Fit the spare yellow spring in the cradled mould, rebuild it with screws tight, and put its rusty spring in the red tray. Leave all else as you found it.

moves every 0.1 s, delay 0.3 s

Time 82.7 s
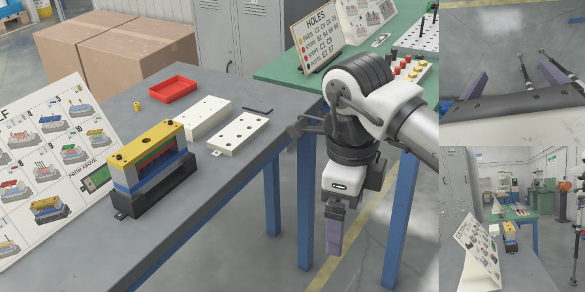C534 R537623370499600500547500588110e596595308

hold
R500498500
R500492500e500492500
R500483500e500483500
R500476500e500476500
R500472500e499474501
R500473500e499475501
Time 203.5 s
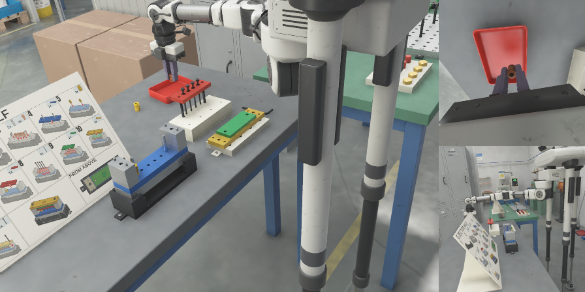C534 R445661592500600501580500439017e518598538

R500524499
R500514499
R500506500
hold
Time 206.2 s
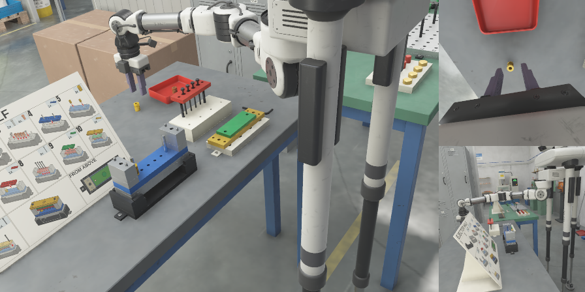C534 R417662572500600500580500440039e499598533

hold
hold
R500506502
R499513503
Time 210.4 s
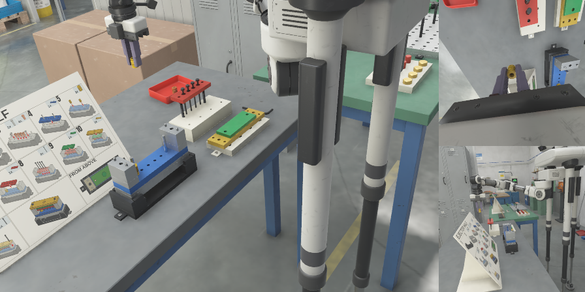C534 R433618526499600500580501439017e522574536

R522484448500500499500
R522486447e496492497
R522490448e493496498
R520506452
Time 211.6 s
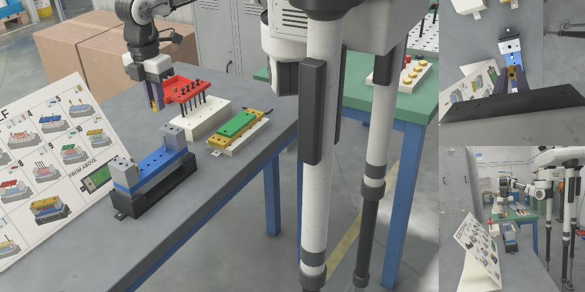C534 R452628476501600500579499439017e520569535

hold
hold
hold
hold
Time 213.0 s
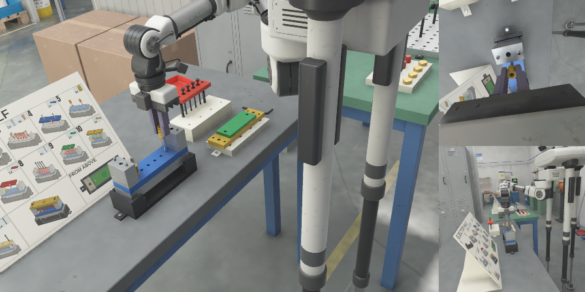C534 R453643476500600500579500439017e519576536

hold
hold
R500507500
R500514500
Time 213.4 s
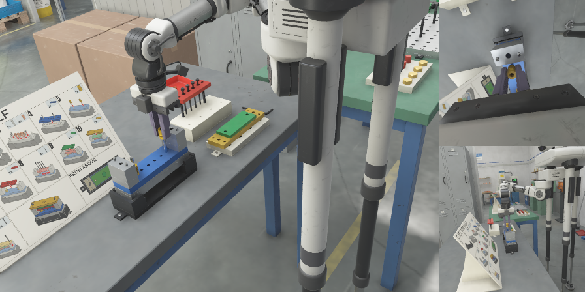C534 R453644476500600500579500439017e519576537

R500521499
R500522499
R500519500
R500512500
R500505500
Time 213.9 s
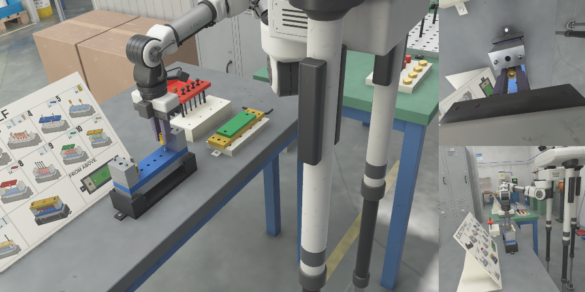C534 R453649476500600500579500439017e518579537

hold
R500500500
hold
R500500500500500500513
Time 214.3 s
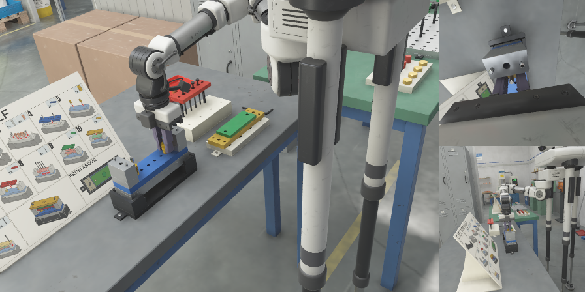C534 R453655476500600500579500439017e517581537

hold
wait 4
R500499500
R500493500
R500483500
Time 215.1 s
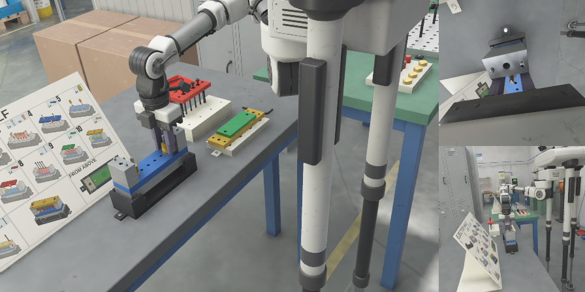C534 R453655476500600500579500439030e517581537

R500468500
R501457502500500500504
R502457514
R504465528500500500510
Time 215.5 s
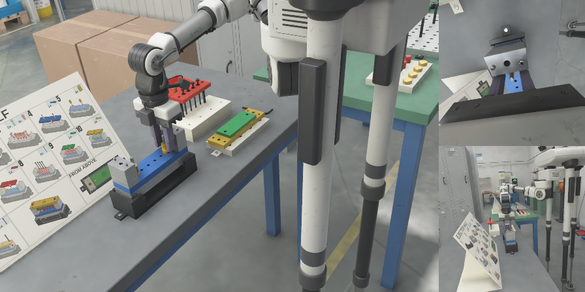C534 R453652476500600500580500439030e518580537

R506480542
R508492550500500499516
R509499554
R509501554500500500507e536513501
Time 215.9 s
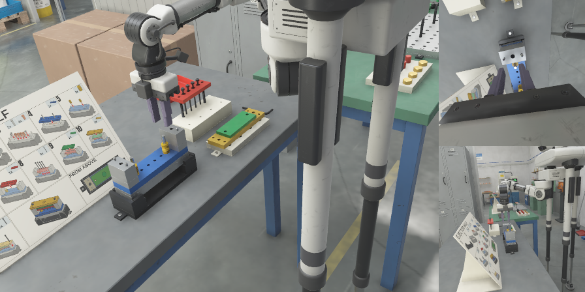C534 R454636481500600500579500439030e525572536

R509501554
R508501554500500500506
R508500554
R508500554500500500506
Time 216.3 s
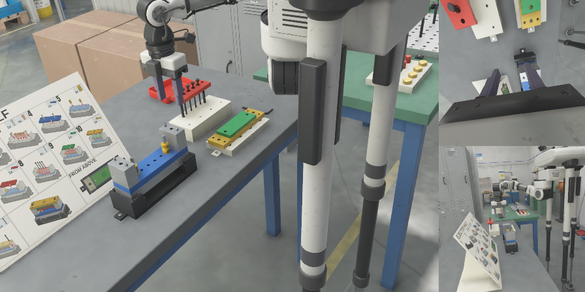C534 R458634502500600500580500439053e541576537

R509500554
R509502553501500500503
R507512544
R505522533
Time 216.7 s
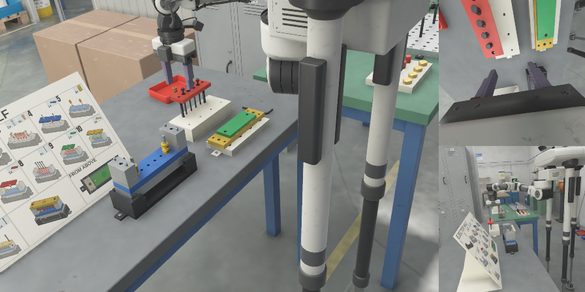C534 R462634524500600499580500439065e551579535

R502525518
R500521507
R500512501
hold
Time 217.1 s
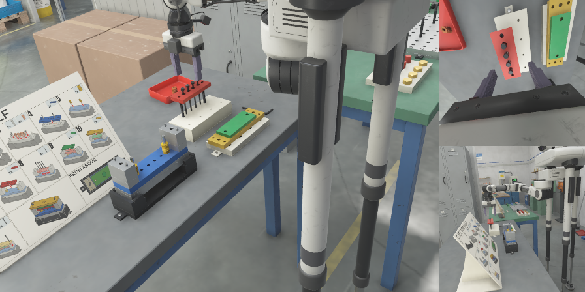C534 R466638542500600500580500439068e556582535

R500500499
hold
hold
R499504500
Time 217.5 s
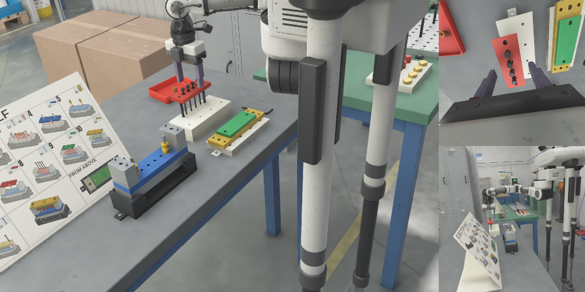C534 R466644544500600500580500439068e556585535

R499509500
R499515500
R499516500
R499514500
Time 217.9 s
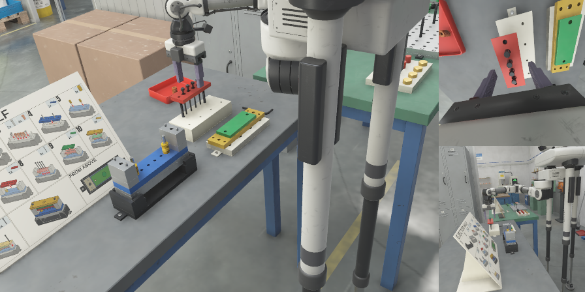C534 R466644544500600500580500439068e556585535

R500510500
hold
hold
R500500500
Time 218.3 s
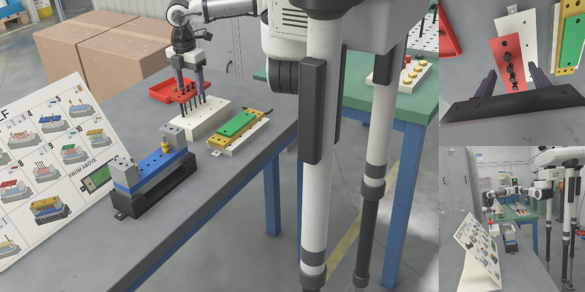C534 R465650544500600500580500439068e555588536

R500500500500500500460
R500500500500500500460
R500500500500500500460
hold
R500500500500500500460
R500500500500500500490
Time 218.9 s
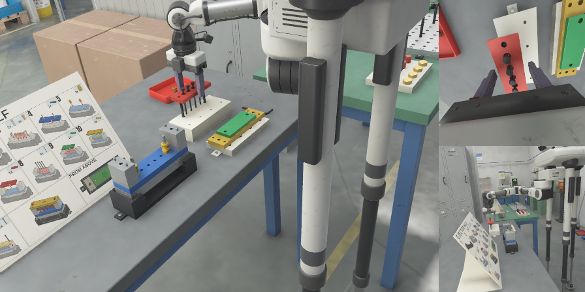C534 R465651544500600500580500439068e555589536

R500500500500500500490
R500500500500500500490
hold
hold
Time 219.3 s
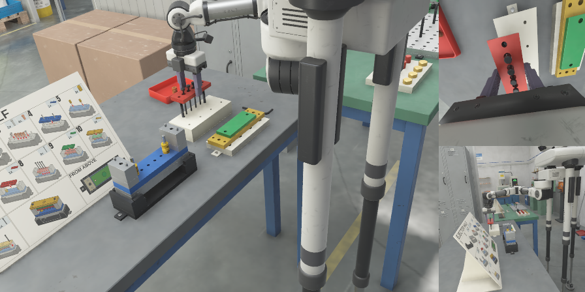C534 R465651544500600500580500439050e555589536

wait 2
R500492500
R500483500
R500467500
R500455500
R500446500
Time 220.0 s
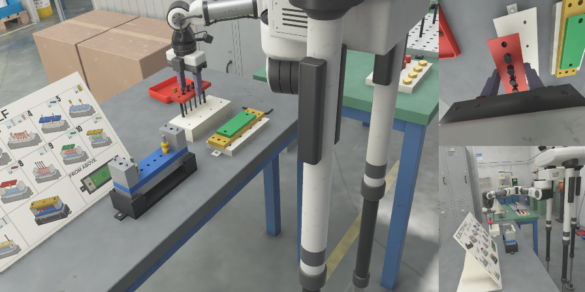C534 R465651544500600500580500439050e555588536

R499445498
R497449488
R494456476
R492472462
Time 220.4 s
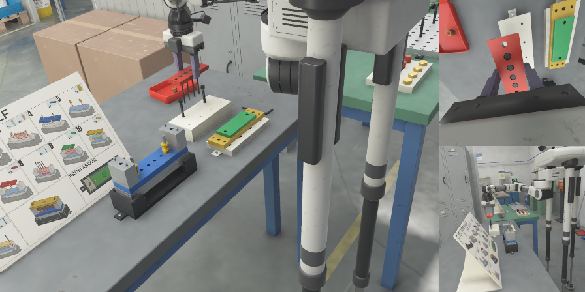C534 R465634544500600500580500439050e555580535

R490486452
R488496447
R487498446
R488500447
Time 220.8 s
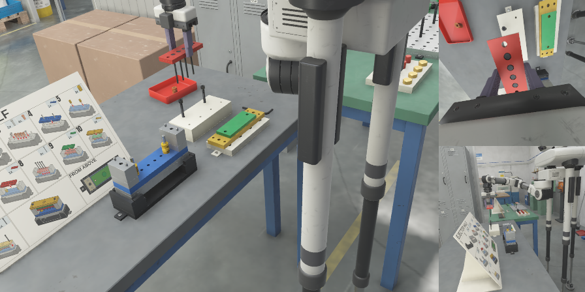C534 R463617535500600500580500439050e552571533

R488499447
R488499447
R488499446
R488499446
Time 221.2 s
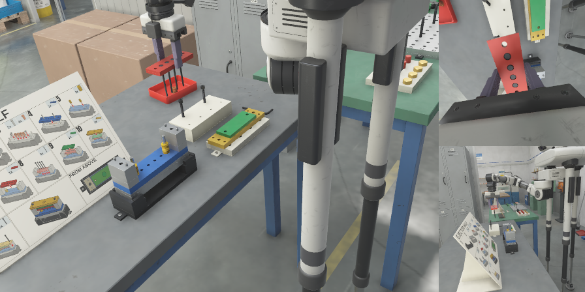C534 R458616516500600500580500439050e545566534

R488499447e460494496
R488499447e454506498
R488501448e452507495
R489509453
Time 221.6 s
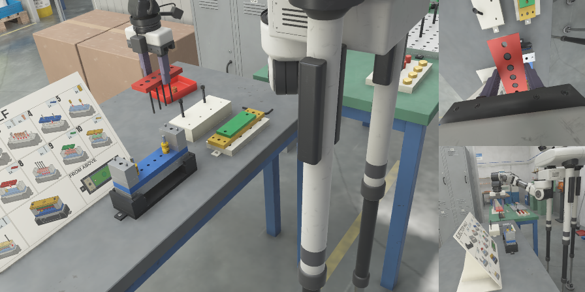C534 R452616492500600500579500439050e532561533

R491520461
R495534477
R498543492
R500538500
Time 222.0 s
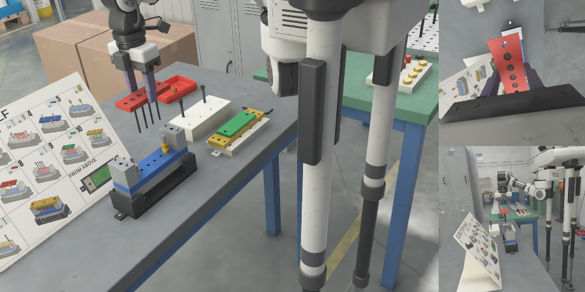C534 R446617471500600500579500439050e513562532

R500525500
R500511500
hold
hold
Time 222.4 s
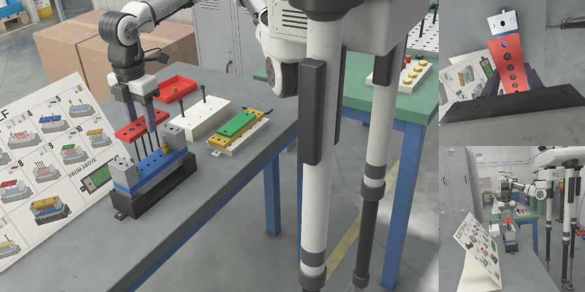C534 R444633465500600500580500439050e506567531

hold
hold
hold
hold
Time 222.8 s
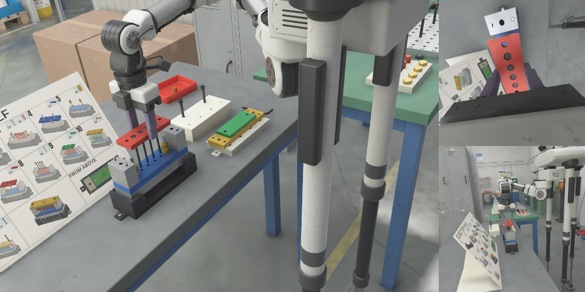C534 R444636465500600500580500439050e505568532

hold
hold
hold
hold
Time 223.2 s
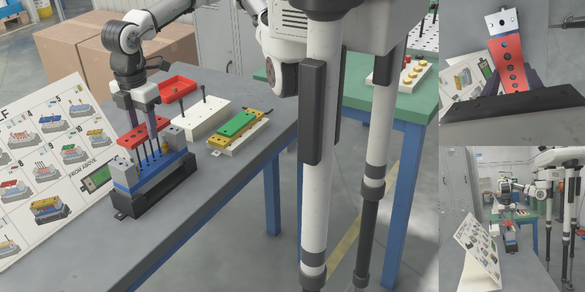C534 R444636465500600500580500439050e506568532

hold
R500501500
R500504500
R500505500
R500505500
R500505500
R501505500
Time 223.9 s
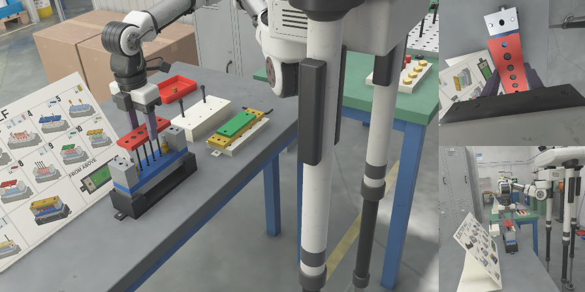C534 R444637465500600500580500439050e505568532

R501505500
R500505500
R500505500
R500505500
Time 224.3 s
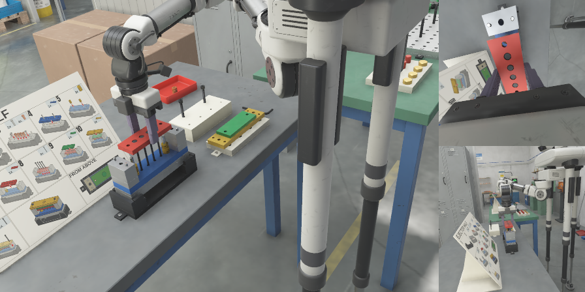C534 R445639465500600500580500439050e505569532

R500505500
R500505500
R500505500
R500505500
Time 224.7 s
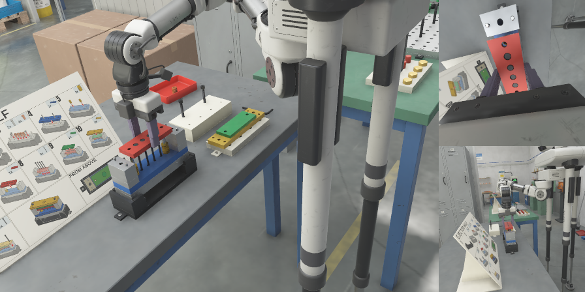C534 R445642465500600500580500439050e505570532

R500505500
R500505500
R500505500
R500505500
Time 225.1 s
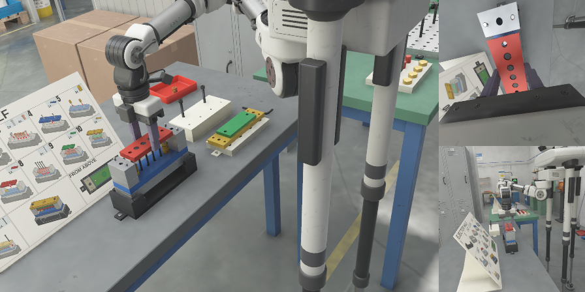C534 R445644465500600500580500439050e504572532

R500505500
R500505500
R500505500
R500505500
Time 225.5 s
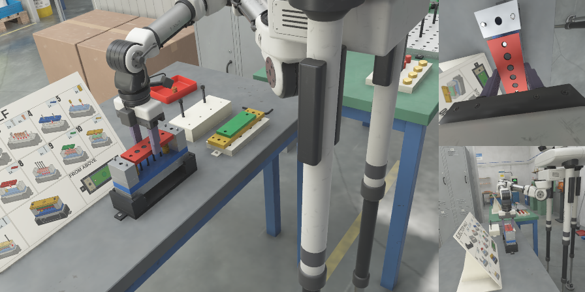C534 R445646465500600500580500439050e504573532

R500505500
R500505500
hold
hold
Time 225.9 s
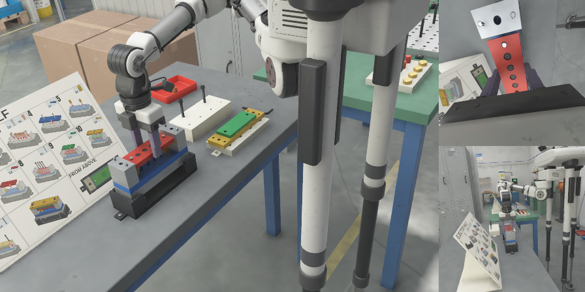C534 R445649465500600500580500439050e503574532

hold
R500500500500500500514
hold
hold
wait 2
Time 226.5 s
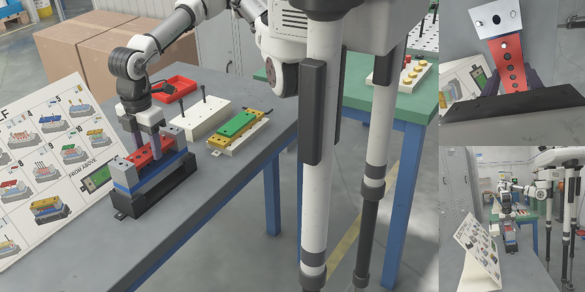C534 R444650465500600500580500439050e503575533

hold
R500496500
R500488500
R502475501
R504462504
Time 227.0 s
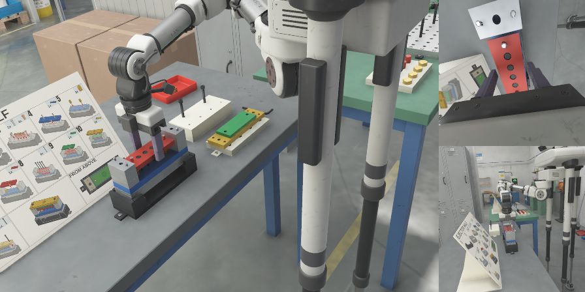C534 R444650465500600500580500439064e503575533

R512464513
R524479527
R534493537
R538499541
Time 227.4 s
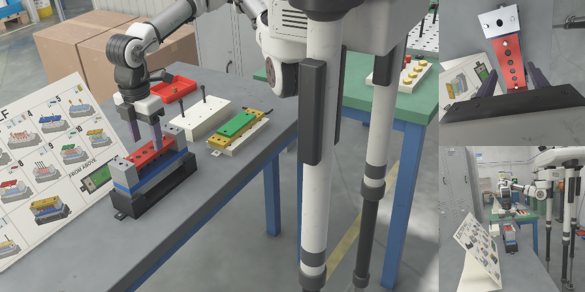C534 R445641466500600500580500439064e506570532

R539500541500500499503
R538501541
R538501541
R538500542
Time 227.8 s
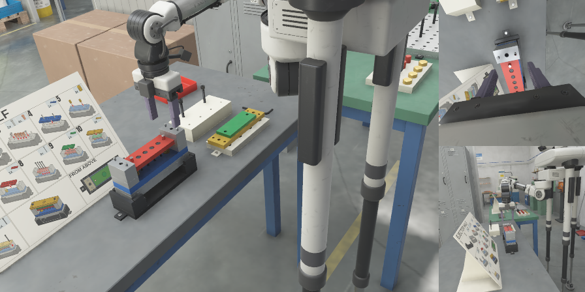C534 R458635479500600500580500439064e528569536

R538500542
R538500541
R538502541
R537504541
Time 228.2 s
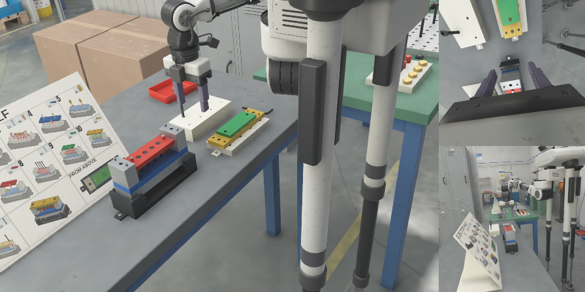C534 R474635495500600500580500439067e556574533

R533514536
R526530528
R516543518
R507550508e507528498
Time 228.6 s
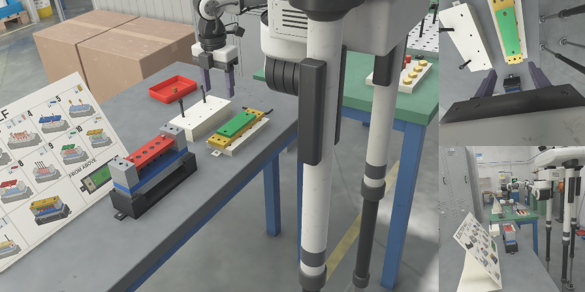C534 R490636511500600500580500439067e579579523

R501545502
R500533499
R500518500
R500507500
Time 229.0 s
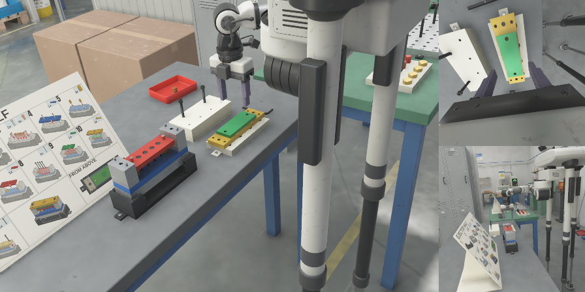C534 R498651519500600500580500439067e588589519

hold
hold
R499507500
R499515500
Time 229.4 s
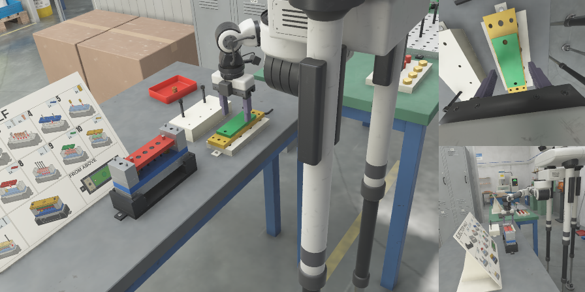C534 R498661519500600500580500439067e587594519

R499517500500500501500
R500513500
R500508500
hold
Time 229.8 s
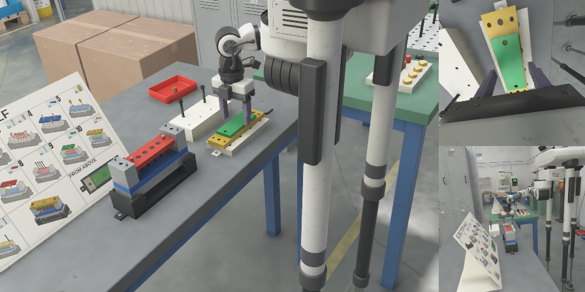C534 R497665519500600500580500439067e587595519

hold
R500499500500500500460
R500499500500500500460
R500500500500500500460
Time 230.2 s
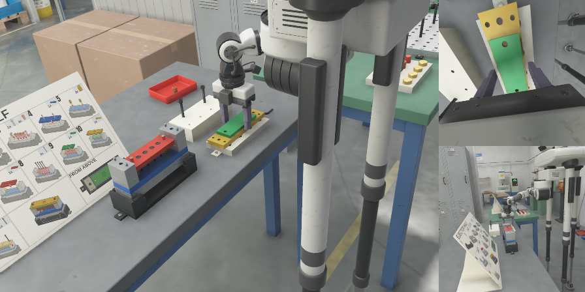C534 R497668519500600500580500439067e587597519

hold
R500500500500500500460
R500500500500500500460
R500500500500500500490
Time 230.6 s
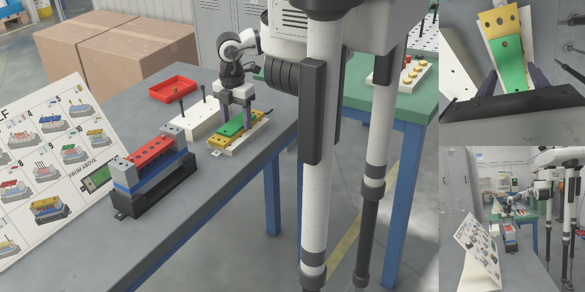C534 R497667519500600500580500439057e587597519

R500500500500500500490
R500500500500500500490
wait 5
R500492500
R500482500
R500467500
R500455499
R500447499e500477498
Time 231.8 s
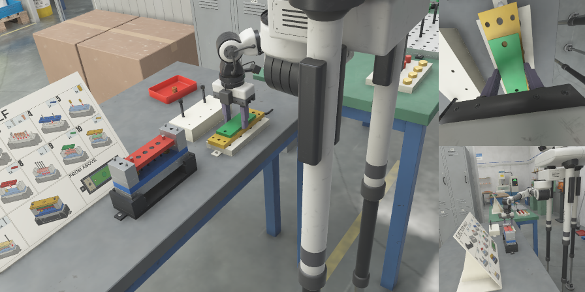C534 R497667519500600500580500439049e587596519

R497446497
R488455487
R477466476
R469482466
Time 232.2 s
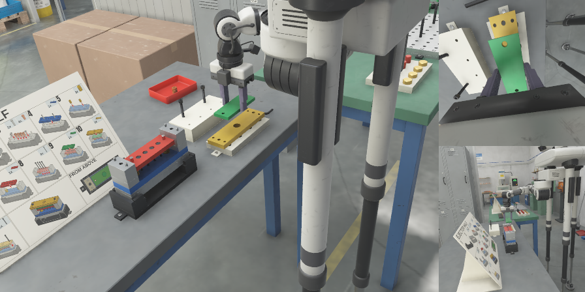C534 R497650519500600500580501439049e588588519

R464493461
R462499459
R462500459
R463500459
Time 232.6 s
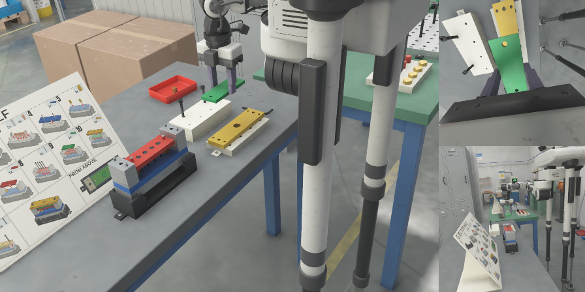C534 R489635511500600500579500439049e578579524

R463500459
R462500459
R462500459
R463499459
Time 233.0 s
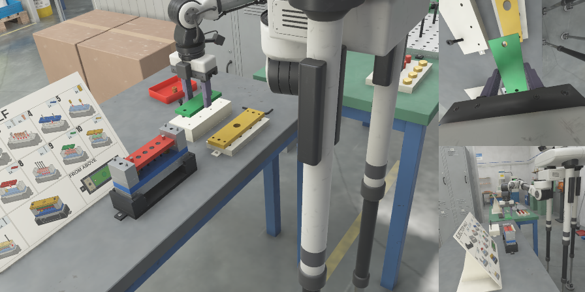C534 R473635495500600500580500439049e555574534

R463500460
R465503462
R469508466
R481513479
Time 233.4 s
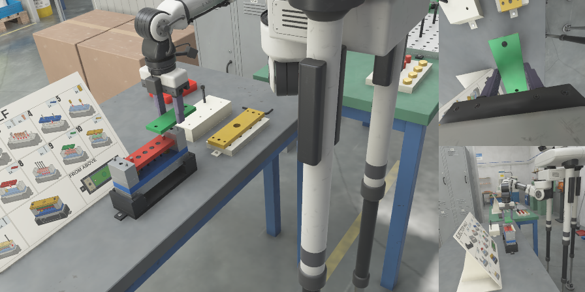C534 R457636478500600500579500439049e527569536

R493516492
R500511499
hold
hold
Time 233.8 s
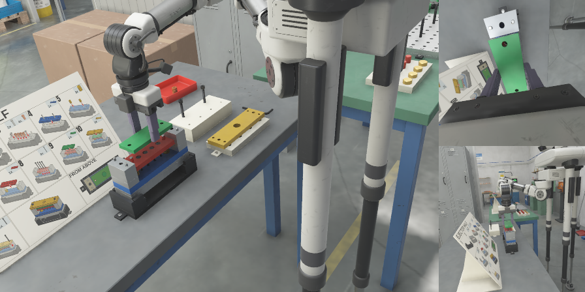C534 R445639466500600500580500439049e505568532

hold
R500500501
R500502501
R500504501500501500500
R500505500
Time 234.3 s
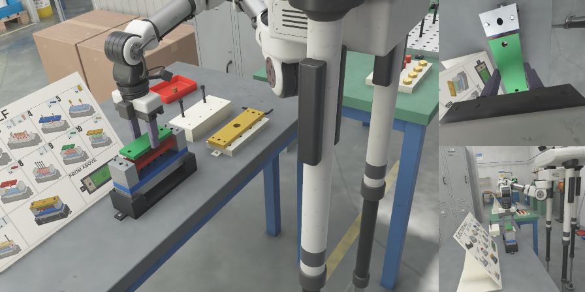C534 R445642465500600500580500439049e505570532

R500504500
R500504500
R500504500
R500505500
